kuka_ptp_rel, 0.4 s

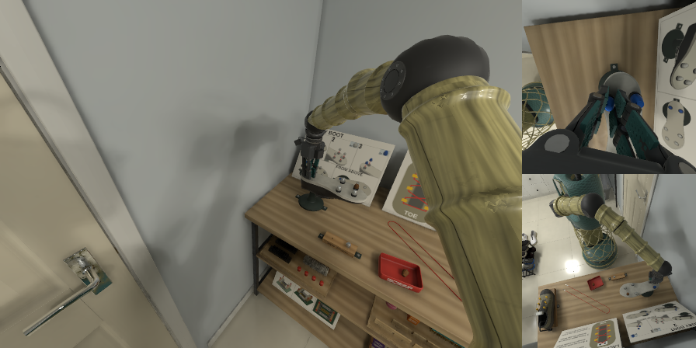R joints 125 -14 16 64 -7 -60 154, 900 82 176, 0 -1 -100, 76 -65 1, 13. Torso joints 605. Camera 134 29 672, 78 28 -56, 34 -94 0

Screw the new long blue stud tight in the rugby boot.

PTP_REL {A1 -0.03, A2 -0.14, A3 -0.09, A4 -0.09, A5 -0.10, A6 -0.07, A7 0.07}
GRIP(28.2)
